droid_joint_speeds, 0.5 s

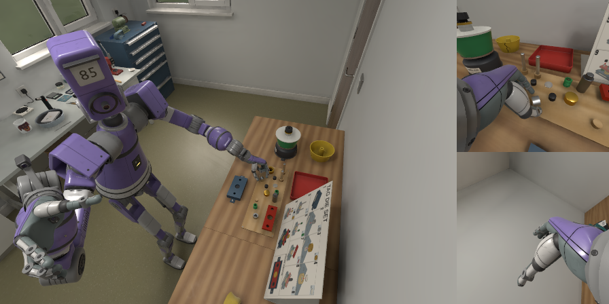R joints 64 59 18 129 28 -87 116, 410 -428 667, 97 20 16, 19 -98 8, 96, tips 15 -12 123, 21 106 124, 4 106 125, -13 107 122. L joints 38 37 -32 90 16 -52 83, 578 248 23, 32 -40 -86, -77 -63 0, 22, tips 15 -21 124, 15 -73 126, 6 -44 74, -10 -40 66. Torso joints 506. Base. Camera 728 -493 1009, -28 63 -72, 94 34 -7

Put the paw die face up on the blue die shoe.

[0.00, 0.00, 0.00, 0.00, 0.00, 0.00, 0.00, 0.00, 0.000, 0.000, 0.000, 0.000, 0.000, 0.000, 0.000, 0.000, 0.000, 0.000, 0.000, 0.000, -0.31, 0.02, 0.22, -0.10, 0.12, 0.82, 0.14, 0.77, 0.000, 0.000, 0.000, 0.000, 0.000, 0.000, 0.000, 0.000, 0.000, 0.000, 0.000, 0.000, 0.000, 0.000, 0.000, 0.000]
